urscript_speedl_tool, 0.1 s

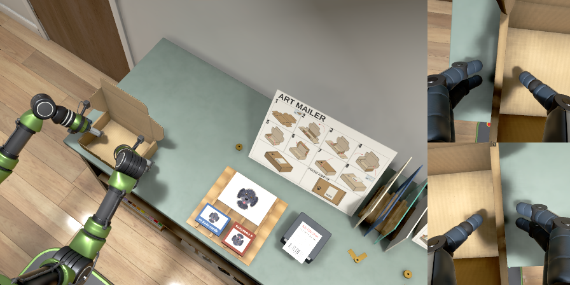R -266 1359 602, 21 93 31, 83 0 -56, 45, tips 0 -31 145, 12 31 146, -12 31 146. L -454 1359 731, 21 93 31, 83 0 -56, 49, tips 0 37 145, 12 -30 146, -12 -30 147. Base. Camera 2207, 0 90 44, 100 0 0

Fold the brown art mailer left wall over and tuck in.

speedl(in_tool([0.037, 0.056, -0.092, -0.20, -0.01, -0.08]), a=5) # right
rq_move(164) # right
set_thumb([0.000, 0.000, 0.000]) # right
set_index([0.000, 0.000, 0.000]) # right
set_middle([0.000, 0.000, 0.000]) # right
speedl(in_tool([0.033, -0.053, -0.098, 0.16, 0.00, 0.09]), a=5) # left
rq_move(165) # left
set_thumb([0.000, -0.009, 0.000]) # left
set_index([0.000, 0.000, 0.000]) # left
set_middle([0.000, 0.000, 0.000]) # left
set_base([0.000, 0.000, 0.00])
